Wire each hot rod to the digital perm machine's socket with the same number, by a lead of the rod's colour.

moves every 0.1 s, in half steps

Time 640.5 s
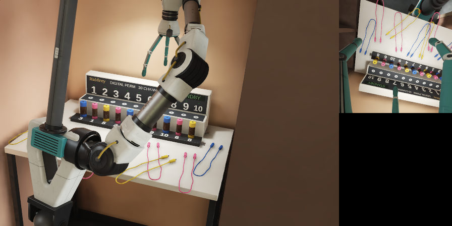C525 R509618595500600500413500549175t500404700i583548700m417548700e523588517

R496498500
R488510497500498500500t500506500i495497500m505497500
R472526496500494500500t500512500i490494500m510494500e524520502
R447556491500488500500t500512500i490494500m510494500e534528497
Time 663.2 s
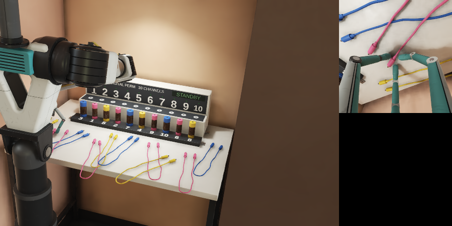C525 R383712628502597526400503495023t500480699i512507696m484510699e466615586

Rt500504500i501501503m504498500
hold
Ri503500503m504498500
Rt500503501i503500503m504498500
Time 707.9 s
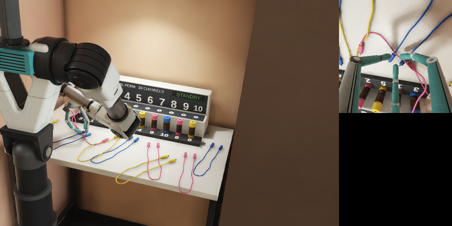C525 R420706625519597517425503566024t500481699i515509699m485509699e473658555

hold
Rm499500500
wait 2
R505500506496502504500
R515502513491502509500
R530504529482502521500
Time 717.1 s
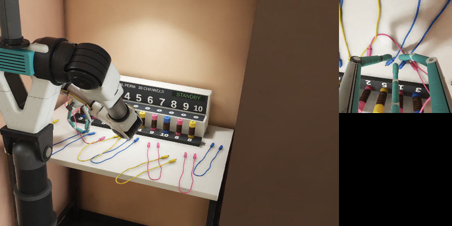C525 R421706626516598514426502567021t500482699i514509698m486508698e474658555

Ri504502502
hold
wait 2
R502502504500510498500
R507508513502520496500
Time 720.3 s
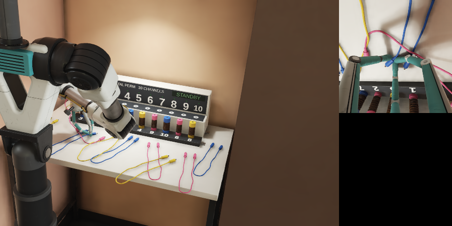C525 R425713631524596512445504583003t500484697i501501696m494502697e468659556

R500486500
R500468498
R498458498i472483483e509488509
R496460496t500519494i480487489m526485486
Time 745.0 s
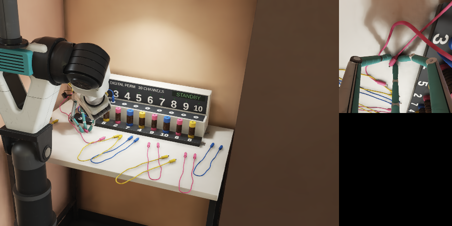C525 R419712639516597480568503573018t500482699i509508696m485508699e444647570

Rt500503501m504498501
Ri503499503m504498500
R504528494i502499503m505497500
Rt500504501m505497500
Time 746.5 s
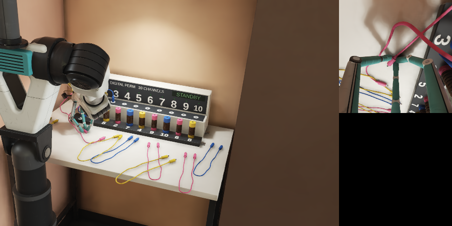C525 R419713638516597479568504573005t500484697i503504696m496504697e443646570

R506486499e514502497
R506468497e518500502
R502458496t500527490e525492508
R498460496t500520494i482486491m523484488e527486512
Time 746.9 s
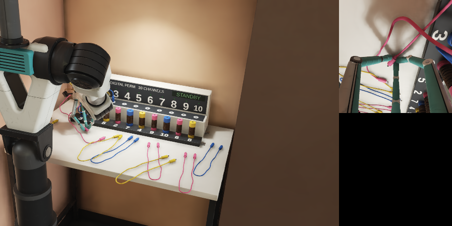C525 R420710639517596480568504573005t500485697i503505696m496504698e446647570

R496474496t500518494i484488492m521486489e521486512
Rt500519494
hold
hold
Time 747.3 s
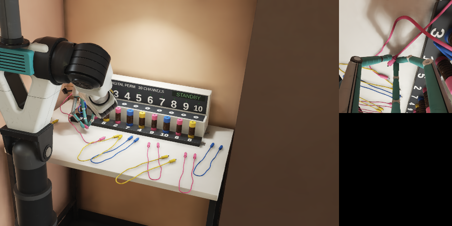C525 R420707638517596480568503573006t500485698i503505696m496504698e449645571

hold
R498508500
R498518500
R498526498
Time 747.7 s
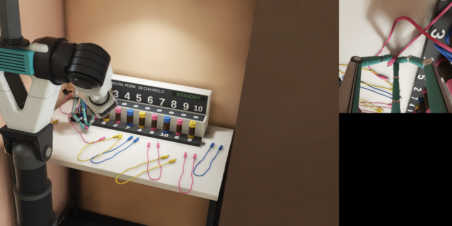C525 R420708639517596480568504573006t500485698i503505696m496504698e449645571

R498526498t500514495i488490494m516489492
R498518498t500505499i496497499m506496498
Rt500499500i501500500m499500500
Rt500499500i501500500m499500500
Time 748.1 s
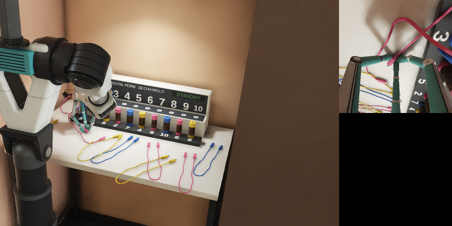C525 R420711638517596480568504573009t500483698i505506697m494505699e448646571

Rt500499499i501501499m499501499
Rt500498500i502501500m498501500
R498498498t500494500i507503500m494503500
Rt500487501i515506502m484508501
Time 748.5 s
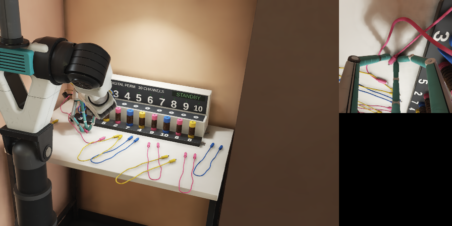C525 R420711638517596480568504573019t500478698i510508697m490508698e448646571

Ri515506502m484508501
Rt500495501i511505502
Rt500501501i508503502
Ri508503502m498500500
Ri509503502
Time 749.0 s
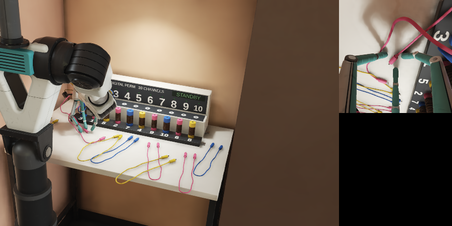C525 R420711638517596480568503573042t500471700i520512698m475514699e448646570

Ri510504503
Ri511504503
Ri511505503
R498500500i511505503
R498492500i512505503
R498480498i512505503
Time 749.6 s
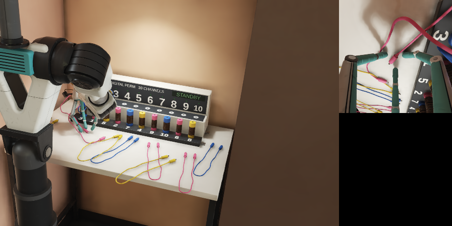C525 R420711638517597480568503573044t500471700i524513699m475514699e448646571

R496472498i511505502
R496468498t500503500i499499500m502499500e509490509
R496474498t500505500i487494499m504498500e509488509
Rt500505500i486493498
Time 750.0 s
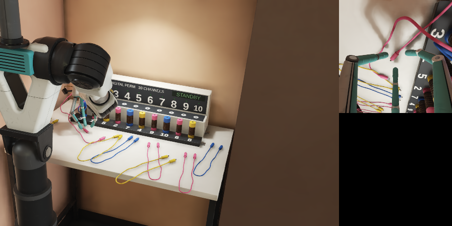C525 R420707638517596480568503573047t500473700i531516701m476514699e450645571

Rt500505500i493497499m504498500
Rt500504500i495498499m504498500
Rt500501500i498499500m501500500
Rt500508497i488493496m509494497
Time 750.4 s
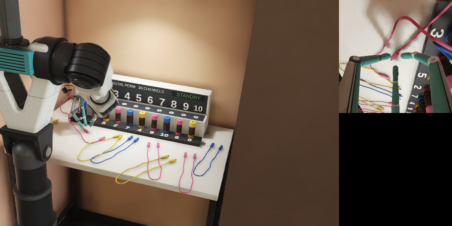C525 R420706638517596480568504573030t500479700i518511700m481511699e450645572

Rt500501500i499499500m501499500
Rt500506498i494496498m507496498
Rt500497502i505503502m497502502
Rt500497501
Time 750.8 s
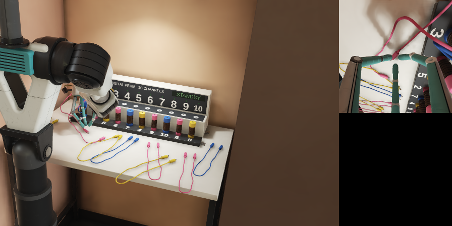C525 R420706638517596480568504573018t500484698i513507698m486508698e450645572

hold
hold
hold
R500506498500506500500
R500514498500512500500
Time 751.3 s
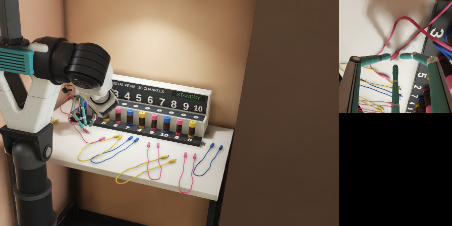C525 R420706638517596480569504573027t500480700i517510699m483510700e450645572

R502526496500516500500
R500534496500516500500
R500540496500512500500
R498540496
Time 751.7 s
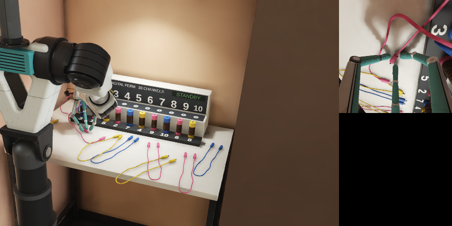C525 R421711638515596478575504566026t500480700i516509699m483510700e449646571

R498532498
R501532494t500503500i502500503m503499500
Rt500504500i503500504m505497500
Ri503500504
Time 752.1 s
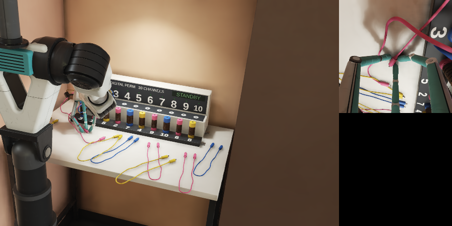C525 R420712639514597479575504566018t500482699i509507696m486509700e448645571

Rt500503501i503499504m504497500
Ri503499503m505497500
Ri502499503
Rt500498501i507502503m505497500
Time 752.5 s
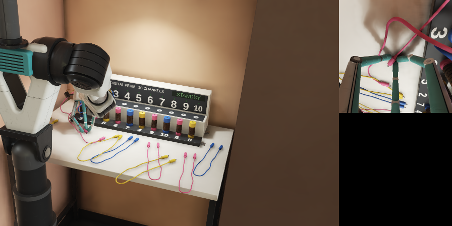C525 R420712638513597478575505566013t500482699i506506697m490506700e448645571

Rt500504499i499497500m507496497
Rt500516495i486490494m521488490
Rt500527490i474483486m533481481
R504526494t500529489i472482484m533481481
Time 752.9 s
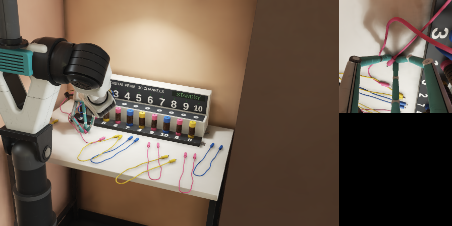C525 R420713638513597478575505566006t500483697i503504696m495503697e448645571

hold
Rm531481482
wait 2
R506516497
R506506497
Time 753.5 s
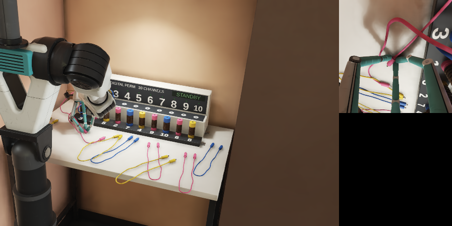C525 R420713638513597478575505566005t500484697i503504696m496503697e448645571

R506486497
R504468496
R502458496
R496458496t500520494i482487491m523485488
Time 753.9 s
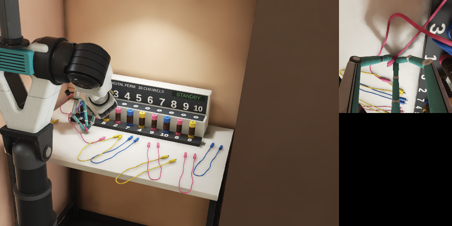C525 R421710638514596478576504565005t500484697i503504696m496504697e449646571

R496474496t500518495i484488492m521487489e507492507
hold
R498494500
hold
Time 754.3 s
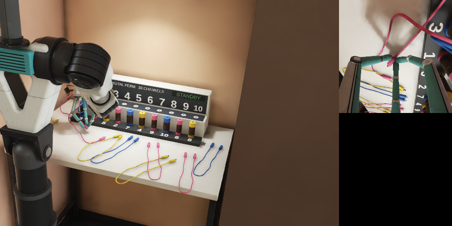C525 R421706638514596478575504565006t500484698i503505696m496504698e450645571

Rm521486489
hold
R496490496508504497500e518504498
R497474492521510494500e547512490
R495452484541518489500e576522476
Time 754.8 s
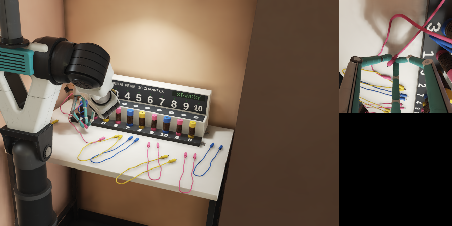C525 R421706638515597480576502565006t500484698i503505696m496504698e453646571

R494430475559526487500e589530466
R491416469575534486500e588530459
R491404467591540490500t500520493i481487491m523485488e577536450
R489396469605544497500t500523491i478485488m526483485e561540443
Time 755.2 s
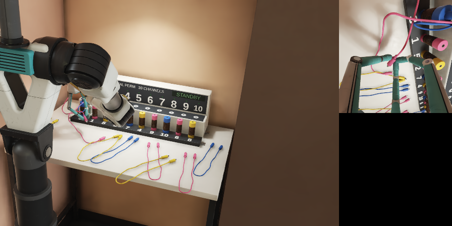C525 R421692637523596518585471543006t500484698i503505696m496504698e467651564

R493400485612544506500t500526490i475483486m530481483e555542439
R501410508617542516500t500527489i473482484m531481481e553538438
R510432543618534524500e543550419
R516452570620528530500e520570389
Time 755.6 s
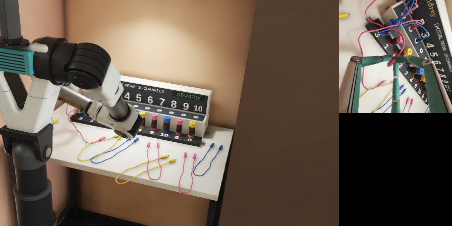C525 R421676640528568568594465498005t500485697i503505696m496504697e476658553

R519478582608518529500e497578375
R519498584590508526500e482570386
R518520576561502515500e471550415
R516534568e461536444
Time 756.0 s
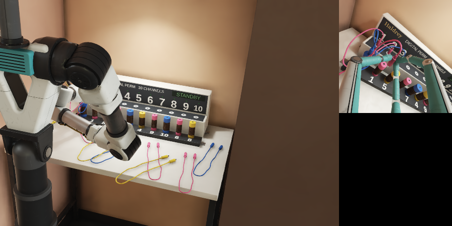C525 R425671656526529592596488476005t500485697i503505696m496504697e474670535

R513536553e463522469
R509530535t500524491i476483487m528482484e471514483
R504520518t500518494i483487491m521486489e485506491
hold
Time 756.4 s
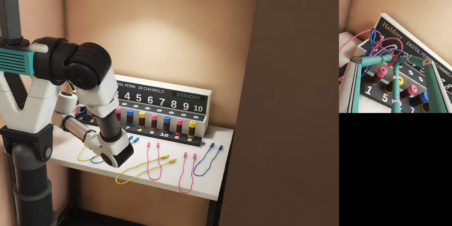C525 R427676663526524594596490476005t500485698i503505696m496504698e468673531

hold
R498498500
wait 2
R498506500e497504494
R498514502502500500500e491506487
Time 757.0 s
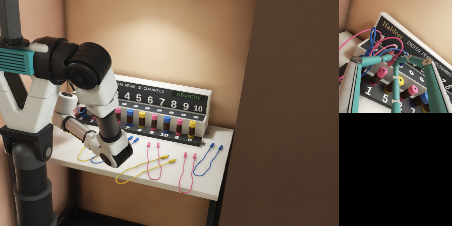C525 R427676664526524594596490476006t500484698i503505696m496504698e468673531

R498524502e485510483
R498528500e484510481
R498528500502500498500e484510481
R498526500e484508481
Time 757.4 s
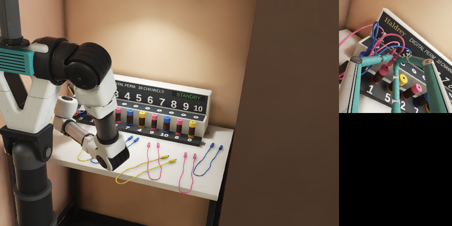C525 R427681664526523594596490476006t500484698i503505696m496504698e465675528

R498520500e481508482
R498516498500500500500e483508485
R498514498t500521493i479485489m524484487e489506487
Rt500524491i475483486m527482484
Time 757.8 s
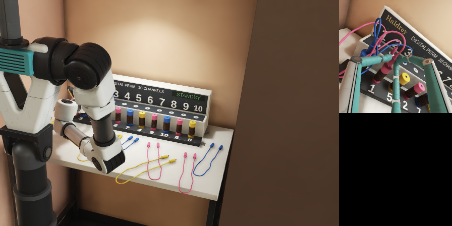C525 R427683664526522594597491476005t500484698i504505696m497504698e462676525

Rt500527489i472482484m530480481
hold
hold
R502510498t500534485i464477477m538476474
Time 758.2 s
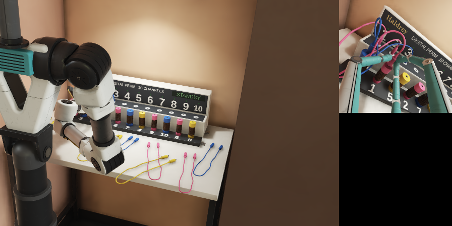C525 R427683664526522594597491476005t500485697i504504696m497504697e462676525

R504516498t500536484i462476475m540474472e493504487
R506520499t500536483i461476474m540474471e485506483
R504520498e482508480
R502520498
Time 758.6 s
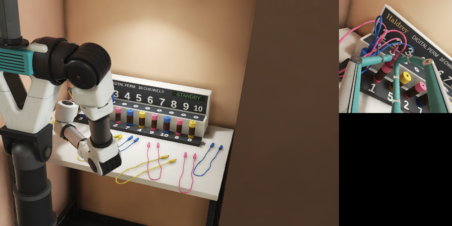C525 R427684664526521594597491476004t500485697i504505696m498504697e459677523

R502522496
R502522496i461475474
Rm540474471
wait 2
R502508498t500533486i464477477m537476475
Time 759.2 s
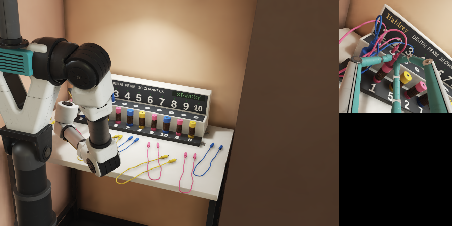C525 R427685664526521594597491476005t500485697i504505696m498504697e459677522

R504498498t500524491i473482485m528481483
R502496498t500508497i490494496m510493495
Rt500500499i501500500m500501500
Rt500500499i501501500m500501500
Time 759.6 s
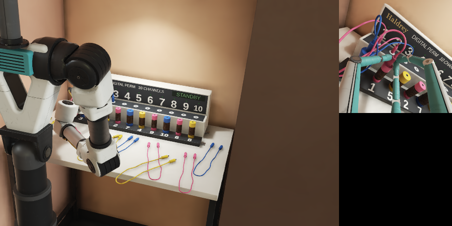C525 R427684664526522594597491476007t500483697i505505697m496504698e458677522

Rt500499500i502501500m499501500
hold
R498498496
R497494490
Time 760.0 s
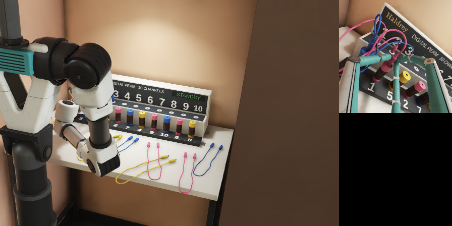C525 R428685664526523594596490476011t500481697i507506697m495506698e458677522

R494488481i501500500m500501499
R489480465t500501499
R484474448
R482472432t500498501i505502501m494502501e506510454
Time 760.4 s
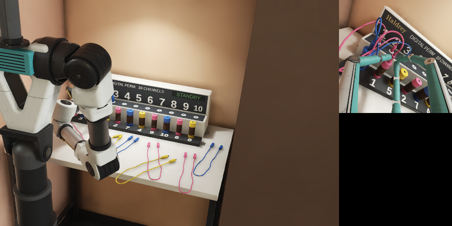C525 R426682658526523594597490476012t500482697i508507697m495506697e458678518

R486474425496498496500i507503502m490504502e510508451
R502484432475492470500t500499502i507503502m490503502e515504469
R517496447449486441500e518498498
R531506463431474420500i503501501m497501501e527492530
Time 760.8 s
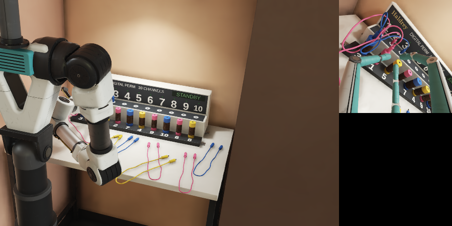C525 R427680647527533590593468484025t500480699i515510699m484510699e460679512

R539516469421466413500e540484554
R545522472415456412500m499500500e551478565
R547522472415448416500m499500500e556470575
R548522474414440422500e561464580
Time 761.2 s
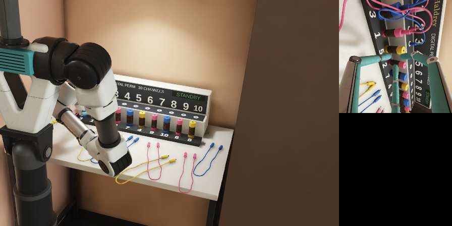C525 R434685642529556578570432523026t500480699i517510699m483510700e468676522

R548524474414432428500e565456582
R550524474413426436500e567450580
R550524474413420442500e568444578
R548524474414416450500e568440574
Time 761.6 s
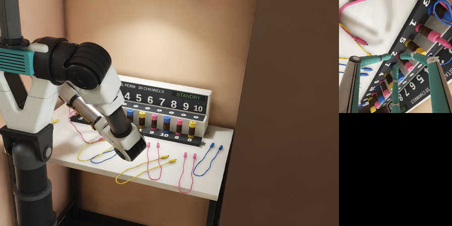C525 R444692636528581552514443581027t500480699i517510699m483510700e480668535

R548524476415410459500
R548528478417406467500
R546530480420406475500
R538540481433420484500
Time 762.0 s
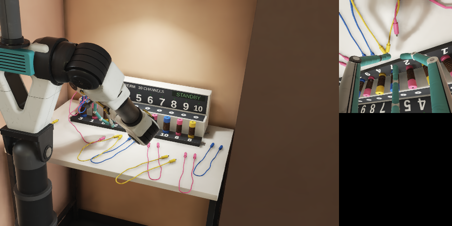C525 R452698630525594524459488590027t500480699i517510699m483510700e490658546

R529548484451440492500
R517548487472466498500
R507540493488484501500
R500524496
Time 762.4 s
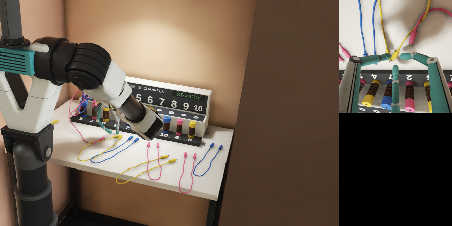C525 R455705628523596513441503581027t500480699i517510699m483510700e494654548

hold
R498502500500500500500
hold
hold
hold
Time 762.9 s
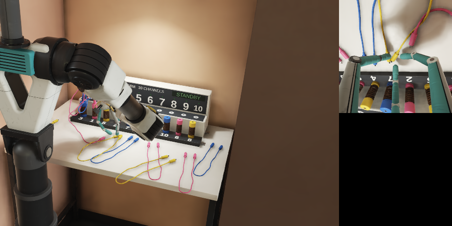C525 R456707628523597513441503580027t500480699i517510699m483510700e494654548

R492496497495512512500
R486500497490524523500
R482510496487530531500
R484524497487528529500
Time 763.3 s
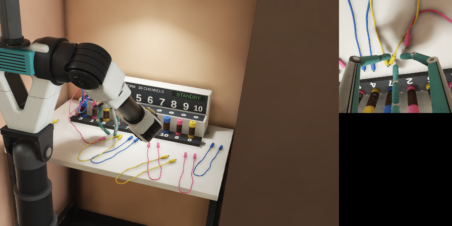C525 R453708627512599505451501587027t500480699i517510699m483510700e492655548

R486528495490520521500
R494524496495508512500
R502514498498492504500
R510506501500478500500
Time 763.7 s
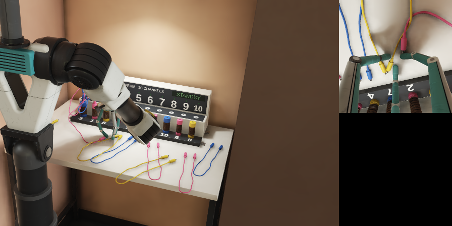C525 R452712627504600502453501588027t500480699i517510699m483510700e491657546

R516502501500468498500
R518502504500466498500
hold
R508502501500488500500
